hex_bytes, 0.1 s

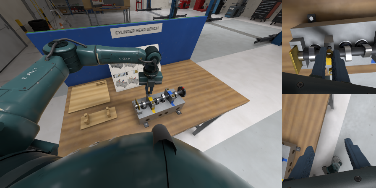R 472 178 190, 20 95 25, 76 1 -65, 58. L 44 390 360, 0 100 -1, 100 0 5, 12. Base. Head 10 49. Camera 567, 0 75 66, 100 0 0

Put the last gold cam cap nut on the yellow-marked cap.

80080080080080080077D80980A7FB7EE8087FBFFF800800800800800
